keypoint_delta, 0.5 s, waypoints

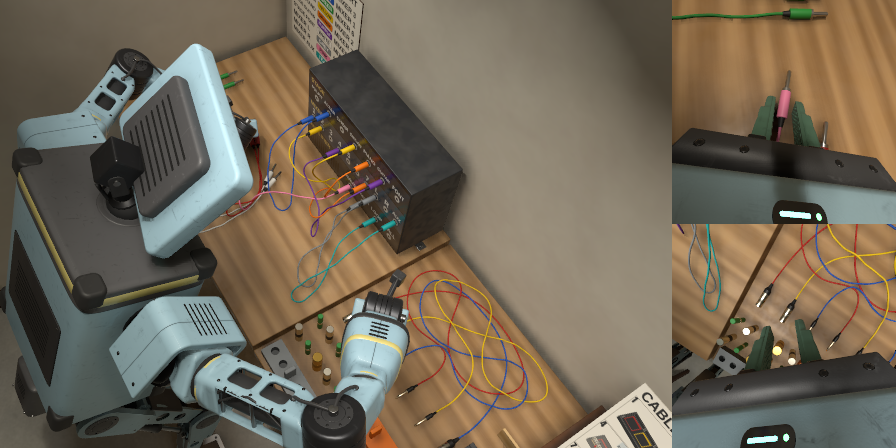R 159 1344 617, 7 93 37, 97 1 -23, 30. L -219 1501 1290, -16 68 71, 98 2 21, 24. Base. Camera 1519, 4 84 54, 100 -5 0

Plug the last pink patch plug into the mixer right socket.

R500500500 L500502500478499496524500506
